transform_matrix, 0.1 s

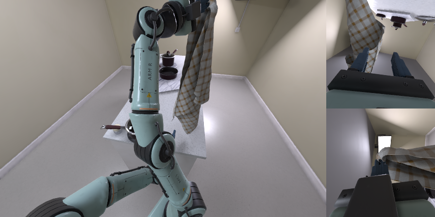R 227 -498 1622, -13 -97 20, -20 -17 -96, 3. L 222 -339 1110, 41 -91 -3, 91 41 0, 60. Camera 11 -62 1622, 48 -54 -69, -75 -67 0
right matrix: -0.971 -0.204 -0.127 0.227 0.164 -0.174 -0.971 -0.498 0.176 -0.963 0.202 1.622; gripper: 0.003
left matrix: -0.013 0.911 0.413 0.222 0.028 0.413 -0.910 -0.339 -1.000 -0.001 -0.031 1.110; gripper: 0.060

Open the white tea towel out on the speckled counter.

right matrix: -0.963 -0.207 -0.173 0.227 0.211 -0.175 -0.962 -0.498 0.169 -0.963 0.212 1.623; gripper: 0.006
left matrix: -0.014 0.905 0.424 0.221 0.028 0.425 -0.905 -0.343 -1.000 0.000 -0.031 1.108
